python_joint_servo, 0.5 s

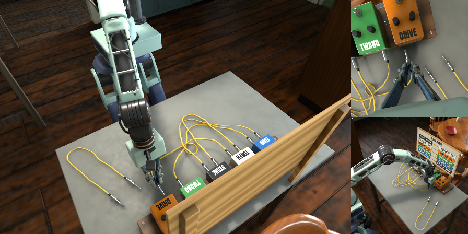R joints 22 56 3 71 1 43 -19, 660 -208 60, 18 0 -98, -2 -100 0, 12. Torso joints 390. Base. Camera 1004 -338 769, -56 35 -75, 55 83 -2
arm.servo_j([0.377, 0.973, 0.057, 1.247, 0.019, 0.754, -0.339])
arm.gripper.move(0.012)
torso.move(0.390)
base.move(0.000, 0.000, 0.000)

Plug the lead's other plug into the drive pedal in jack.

arm.servo_j([0.357, 1.055, 0.052, 1.081, 0.016, 0.835, -0.323])
arm.gripper.move(0.000)
